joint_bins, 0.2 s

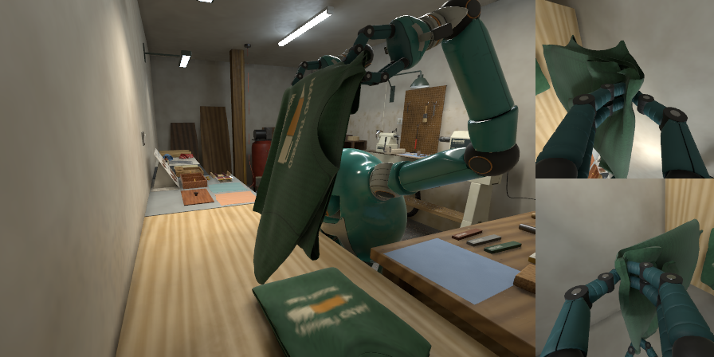R joints 170 8 -57 52 -125 114 81, 429 170 567, 91 -9 -41, -38 22 -90, 4, tips 0 -12 145, 12 9 145, -12 9 146. L joints 144 102 -54 84 -79 87 8, 494 417 568, 87 -25 -42, 41 -10 91, 3, tips 0 15 146, 12 -4 146, -12 -5 145. Torso joints 386. Base. Camera 878 755 474, -50 -84 -21, -86 51 0

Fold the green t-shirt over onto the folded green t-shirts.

128 129 128 130 128 129 129 0 128 128 128 128 128 128 128 128 128 128 128 128 128 128 128 129 0 128 128 128 128 128 128 128 128 128 128 118 147 143
